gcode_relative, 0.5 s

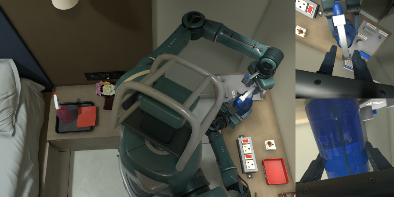R 497 125 886, 95 25 -20, -25 97 0, 74. L 492 123 1063, -1 0 -100, 10 100 0, 32. Base. Camera -89 -228 2110, 15 41 -90, 92 -40 -3

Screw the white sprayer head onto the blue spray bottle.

T1 G91 G1 X0.0 Y0.0 Z0.0 A0.0 B0.0 C0.0 S68.0
T2 G91 G1 X0.3 Y-0.2 Z-23.0 A0.1 B0.0 C19.5 S31.7
